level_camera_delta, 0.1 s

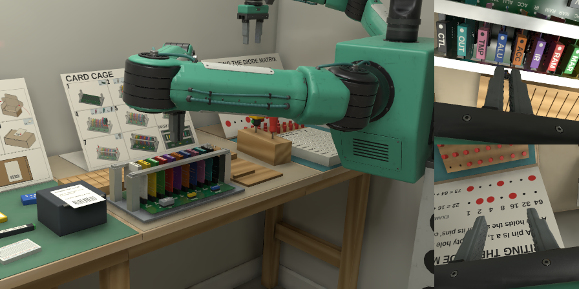R 130 202 1942, 1 100 0, -74 0 -68, 50. L -93 399 1369, 0 100 0, -74 0 -67, 8. Base. Camera 549, 1 29 96, 100 -3 0

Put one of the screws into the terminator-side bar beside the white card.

R500500500500500500500 L472500453500500500492 B500500500
